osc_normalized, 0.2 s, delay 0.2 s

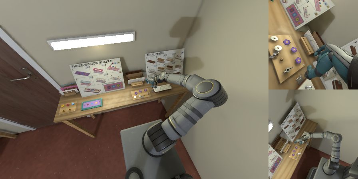R 499 -138 914, 5 2 -100, 92 40 6, 24, tips 13 14 90, 13 64 91, 5 37 63. Base. Camera 12 138 1543, 59 -16 -79, -26 -96 0

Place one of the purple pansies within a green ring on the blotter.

[0.018, 0.036, -0.078, -0.118, -0.055, 0.179, 0.41, 0.000, 0.000, 0.000, 0.000, 0.000, 0.000, 0.000, 0.000, 0.000, 0.000, 0.000, 0.000]
